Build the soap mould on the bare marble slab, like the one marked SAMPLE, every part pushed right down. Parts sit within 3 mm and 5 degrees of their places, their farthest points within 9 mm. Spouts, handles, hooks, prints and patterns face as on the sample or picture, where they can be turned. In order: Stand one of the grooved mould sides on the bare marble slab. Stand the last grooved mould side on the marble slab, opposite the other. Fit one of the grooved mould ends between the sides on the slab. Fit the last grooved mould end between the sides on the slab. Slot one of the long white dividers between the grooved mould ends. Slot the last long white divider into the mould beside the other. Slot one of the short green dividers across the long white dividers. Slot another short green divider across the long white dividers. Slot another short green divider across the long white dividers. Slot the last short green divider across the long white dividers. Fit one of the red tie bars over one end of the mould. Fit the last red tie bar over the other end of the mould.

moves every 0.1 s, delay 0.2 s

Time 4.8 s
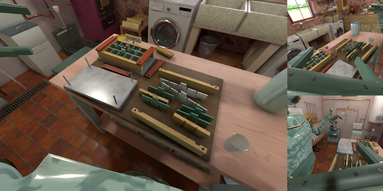C554 R566528282405514527523475594110e613587239 L429533328591522534524539411110e379578265

L529503503497507500500e507500517
L535503502497509500500e508499519
L540503501497510500500e509498521
L544504499497511500500e510497523
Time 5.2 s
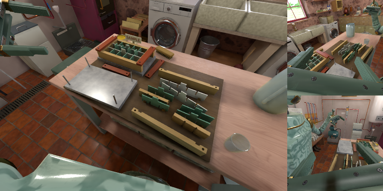C554 R566528282405514527523475594110e613587239 L440534330594522525516536408110e381578271

L548504496496512501500e512496525
L550505492496513503500
L552506489496513504500
L552508485496513505500e513490527
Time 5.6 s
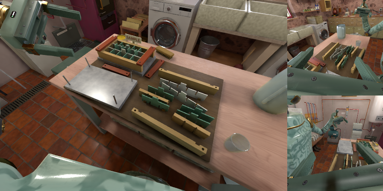C554 R566528282405514527523475594110e613587239 L459536329597524507500531405110e385577280

L552510481497513506500e512487526
L549512478497513507500e512485525
L545514476497512508500e513484524
L541517475497511509500e512482523
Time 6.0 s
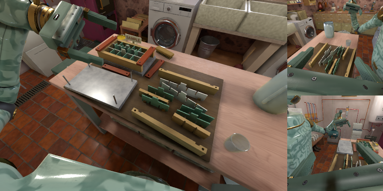C554 R566528282405514527523475594110e613587239 L481540323594532488479525406110e390573292

L536520473497510510500e511481521
L530521473497510511500e510480519
L524522475498508511500e510479517
L519523478498507511500e508479514
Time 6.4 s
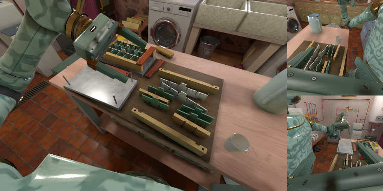C554 R566528282405514527523475594110e613587239 L497547312585544471461517409110e396565302

L515523480499506511500e506482512
L510522482499505510500e506482510
L507520485499503509500e504484508
L504517488499502508500e503485507
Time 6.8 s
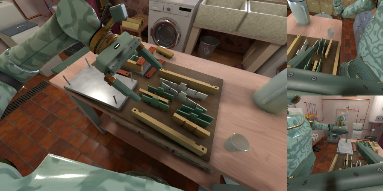C554 R566528282405514527523475594110e613587239 L505557304574555462450508414110e400557308

L502514491500502507500e504488506
L501511493500501505500e502491503
L500507495500501503500e501493502
L499504497
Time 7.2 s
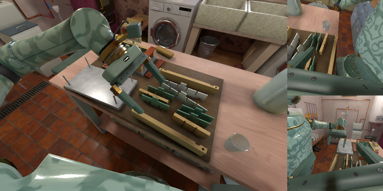C554 R566528282405514527523475594110e613587239 L507564299566563459447501415110e401551311

L499501499500500501500
hold
hold
hold
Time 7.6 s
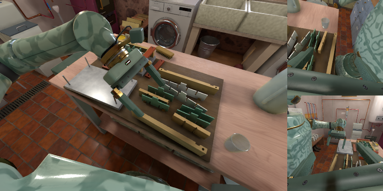C554 R566528282405514527523475594110e613587239 L506565298565564459447500415110e401549311

hold
L500508500
L501518500
L501531500
L500541500500500500460
